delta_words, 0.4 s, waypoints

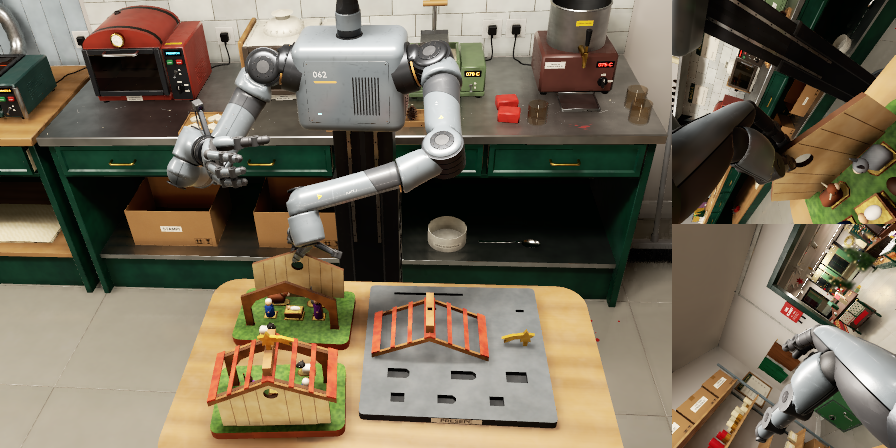R -210 649 1096, 94 -17 -29, -31 -13 -94, 96, tips 17 -13 122, 29 106 123, 6 107 125, -18 107 121. L -178 1085 1308, -41 90 13, -17 7 -98, 2, tips 17 -36 123, 24 -55 125, 6 -55 124, -14 -43 56. Base. Camera 1251, -4 60 80, 100 7 0

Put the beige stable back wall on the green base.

R right 0 L left 7 down 6 away 1 tipright 3 close 2t504474489i499517492m500513493r500500500
